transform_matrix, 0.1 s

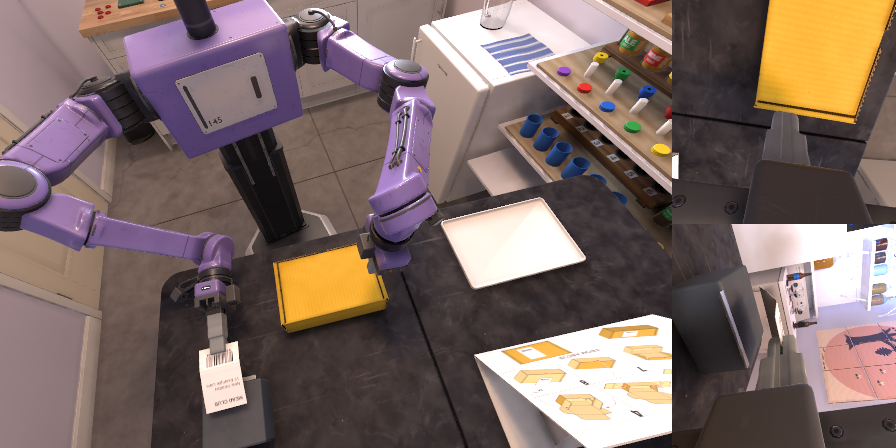R 603 -231 136, 97 -23 -7, 7 -2 100, 0. L 619 109 192, -4 -14 -99, -97 24 1, 0. Base. Camera 819 -32 760, -49 17 -85, 44 89 -7
right matrix: 0.231 0.073 0.970 0.603 0.973 -0.018 -0.230 -0.231 0.001 0.997 -0.075 0.136; gripper: 0.000
left matrix: -0.232 -0.972 -0.040 0.619 -0.962 0.236 -0.140 0.109 0.145 0.006 -0.989 0.192; gripper: 0.000
base: 0.000 0.000 0.000

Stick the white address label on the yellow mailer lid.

right matrix: 0.232 0.071 0.970 0.602 0.973 -0.017 -0.231 -0.230 0.000 0.997 -0.073 0.142
left matrix: -0.230 -0.972 -0.039 0.619 -0.962 0.233 -0.140 0.109 0.145 0.005 -0.989 0.192
